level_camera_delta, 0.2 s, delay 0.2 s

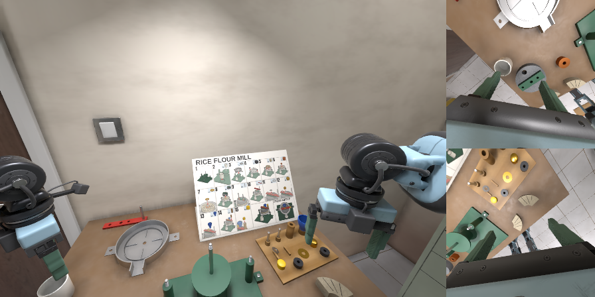R 254 316 256, 0 100 0, 96 0 -27, 110. L -374 354 249, 1 100 0, 81 -1 -58, 81. Base. Head -16 20. Camera 517, 0 34 94, 100 0 0

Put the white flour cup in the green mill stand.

R500500500 L447550512500460500495 B500500500
